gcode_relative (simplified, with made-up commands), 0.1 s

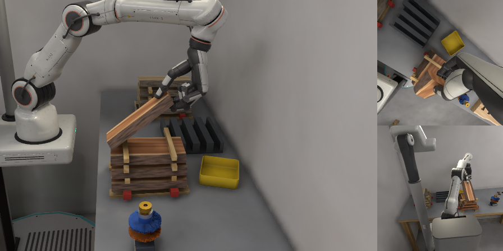R 494 -277 302, -77 2 -64, 64 0 -77, 16, tips 21 47 176, 34 84 177, 9 84 176, -15 61 79, -31 60 72. Base. Camera 315 -1337 741, 22 87 -44, 98 -20 8

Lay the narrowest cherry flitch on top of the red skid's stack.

G91 G1 X3.6 Y-0.3 Z-10.1 A0.0 B0.0 C0.0 S0.6
